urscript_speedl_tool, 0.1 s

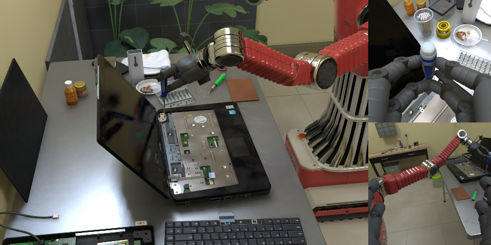R 309 514 1675, 4 12 -99, -99 13 -2, 126, tips 18 -74 147, 18 74 147, -18 74 147, -18 -74 147. L -60 683 1089, -64 65 41, 63 15 76, 12, tips 18 12 144, 18 -16 147, -18 -5 145, -18 4 145. Camera 1582, -2 60 80, 100 3 0

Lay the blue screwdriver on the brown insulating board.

speedl(in_tool([0.000, 0.000, 0.000, 0.00, 0.00, 0.00]), a=5) # right
rq_move(0) # right
set_thumb([0.000, 0.000, 0.000]) # right
set_index([0.000, 0.000, 0.000]) # right
set_middle([0.000, 0.000, 0.000]) # right
set_ring([0.000, 0.000, 0.000]) # right
speedl(in_tool([0.000, 0.000, 0.000, 0.00, 0.00, 0.00]), a=5) # left
rq_move(255) # left
set_thumb([0.000, 0.000, 0.000]) # left
set_index([0.000, 0.000, 0.000]) # left
set_middle([0.000, 0.000, 0.000]) # left
set_ring([0.000, 0.000, 0.000]) # left
